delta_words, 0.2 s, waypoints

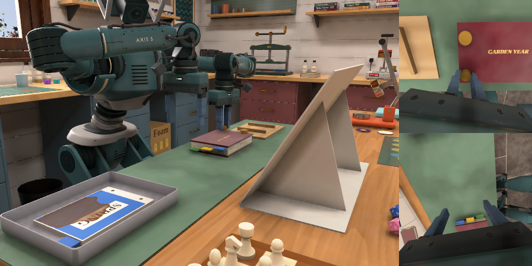R -36 169 842, 0 100 1, -86 0 51, 80. L 82 239 1100, 0 100 0, -71 0 -70, 23. Base. Camera 291, 0 23 97, 100 -1 0

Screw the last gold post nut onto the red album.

R right 0 L down 1 cw 30 close 4
